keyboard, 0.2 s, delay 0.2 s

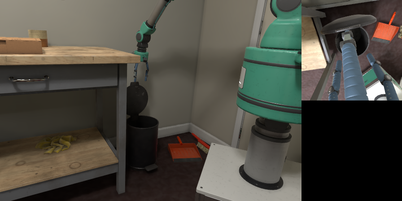R -73 305 1502, -8 99 8, 45 -4 89, 86. Camera 958, 1 30 96, 100 -5 0

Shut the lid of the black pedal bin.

> d8 f18 s15
